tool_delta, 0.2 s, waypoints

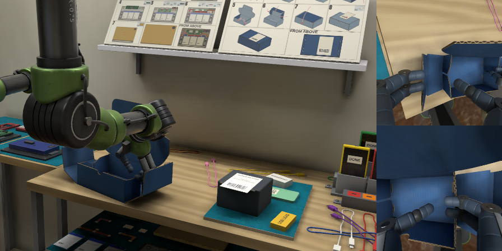R -134 431 1113, -4 95 31, 82 21 -54, 17, tips 0 -18 130, 12 16 131, -12 17 131. L -311 370 1251, 38 92 5, 72 -26 -64, 48, tips 0 33 130, 12 -32 131, -12 -32 131. Base. Camera 1308, 1 24 97, 100 -5 0

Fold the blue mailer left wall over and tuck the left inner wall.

R496502511502499500508t500500500i500510506m500503502 L494434503486496498501t500500500i500500500m500500500 B500500500
